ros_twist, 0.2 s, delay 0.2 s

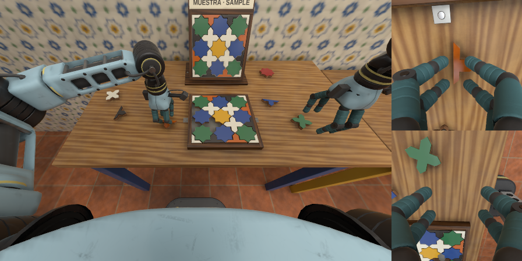R 366 -379 121, 0 0 -100, -100 -4 0, 63, tips 19 -40 131, 19 39 131, -19 39 131, -19 -39 131. L 437 114 41, 0 1 -100, -100 7 0, 20, tips 19 18 131, 19 -18 131, -19 -18 131, -19 18 131. Base. Head 0 57. Camera 123 -1 438, 54 0 -84, 0 -100 0

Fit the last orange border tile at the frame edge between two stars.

right_twist: {linear: {x: 0.000, y: 0.000, z: 0.000}, angular: {x: 0.00, y: 0.00, z: 0.00}}
right_gripper: {position: 0.063}
right_thumb: {thumb_x: 0.000, thumb_y: 0.000, thumb_z: 0.000}
right_index: {index_x: 0.000, index_y: 0.000, index_z: 0.000}
right_middle: {middle_x: 0.000, middle_y: 0.000, middle_z: 0.000}
right_ring: {ring_x: 0.000, ring_y: 0.000, ring_z: 0.000}
left_twist: {linear: {x: -0.003, y: -0.002, z: -0.043}, angular: {x: -0.02, y: -0.02, z: -0.02}}
left_gripper: {position: 0.020}
left_thumb: {thumb_x: 0.000, thumb_y: 0.000, thumb_z: 0.000}
left_index: {index_x: 0.000, index_y: 0.000, index_z: 0.000}
left_middle: {middle_x: 0.000, middle_y: 0.000, middle_z: 0.000}
left_ring: {ring_x: 0.000, ring_y: 0.000, ring_z: 0.000}
cmd_vel: {linear: {x: 0.000, y: 0.000}, angular: {z: 0.00}}
head: {pan: 0.00, tilt: 0.00}
